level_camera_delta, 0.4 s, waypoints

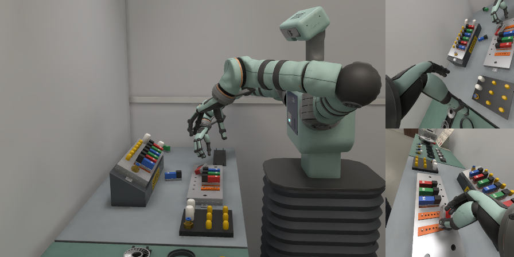R 53 449 1481, 30 92 -24, -69 4 -72, 20, tips 13 23 105, 18 56 106, 3 56 106. L 43 251 1023, 0 100 0, 84 0 -54, 81, tips 13 10 103, 18 -89 104, 3 -90 105. Base. Camera 549, 0 22 97, 100 0 0

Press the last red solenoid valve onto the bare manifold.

R487512491478478470512t500493500i500507500m500507500 L500500500 B500500500
